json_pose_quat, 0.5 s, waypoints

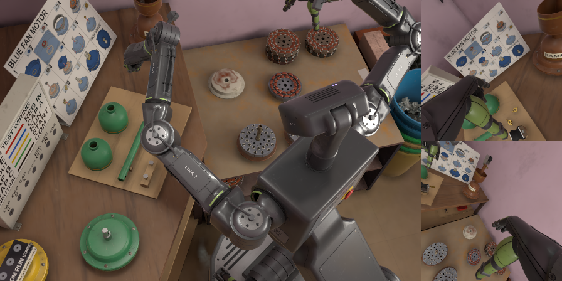R 375 -374 333, 0 0 -100, 100 0 0, 96, tips 15 -12 123, 21 106 124, 4 106 125, -13 107 122, -28 104 102. L 645 40 202, -5 -2 -100, -89 -45 6, 72, tips 15 12 123, 15 -106 124, 6 -43 75, -10 -40 66, -22 -39 60. Base. Camera -174 605 1433, 34 -37 -86, -71 -71 3
{"right": {"position": [0.375, -0.374, 0.333], "rotation": [0.002, -0.707, -0.707, 0.000], "gripper": 0.096, "thumb": [0.015, -0.012, 0.123], "index": [0.021, 0.106, 0.124], "middle": [0.004, 0.106, 0.125], "ring": [-0.013, 0.107, 0.122], "little": [-0.028, 0.104, 0.102]}, "left": {"position": [0.645, 0.040, 0.202], "rotation": [0.022, 0.851, -0.524, -0.018], "gripper": 0.072, "thumb": [0.015, 0.012, 0.123], "index": [0.015, -0.106, 0.124], "middle": [0.006, -0.043, 0.075], "ring": [-0.010, -0.040, 0.066], "little": [-0.022, -0.039, 0.060]}, "base": [0.000, 0.000, 0.000]}

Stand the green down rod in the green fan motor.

{"right": {"position": [0.373, -0.374, 0.334], "rotation": [0.001, -0.707, -0.707, 0.000]}, "left": {"position": [0.652, 0.031, 0.134], "rotation": [0.000, 0.892, -0.453, -0.005], "gripper": 0.071, "middle": [0.006, -0.043, 0.074], "little": [-0.021, -0.039, 0.060]}, "base": [0.000, 0.000, -0.001]}
